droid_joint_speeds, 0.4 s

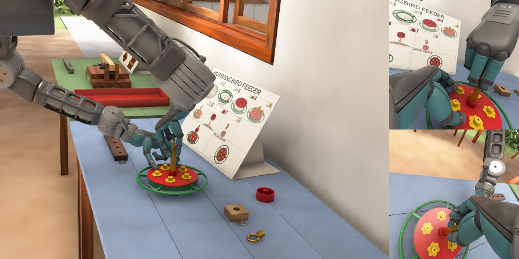R joints 44 26 -75 85 70 -72 -72, 430 -64 113, 16 -23 -96, -53 80 -28, 6, tips 14 34 124, 24 58 125, 6 53 124, -10 41 57. L joints -2 15 -35 80 74 -14 -8, 432 -17 56, 2 -78 -63, -99 5 -10, 52, tips 16 -13 124, 24 -80 125, 6 -80 125, -10 -40 66. Torso joints 552. Base. Camera -281 -1199 640, 54 78 -32, 83 -55 6

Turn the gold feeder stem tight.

[-0.34, 0.16, 0.27, 0.35, -0.81, 0.33, 2.11, 1.00, 0.000, 0.000, 0.000, 0.000, 0.000, 0.000, 0.000, 0.000, 0.000, 0.000, 0.003, -0.003, 0.00, 0.00, 0.00, 0.00, 0.00, 0.00, 0.00, 0.45, 0.000, 0.000, 0.000, 0.000, 0.000, 0.000, 0.000, 0.000, 0.000, 0.000, 0.000, 0.000, 0.000, 0.000, 0.000, 0.000]
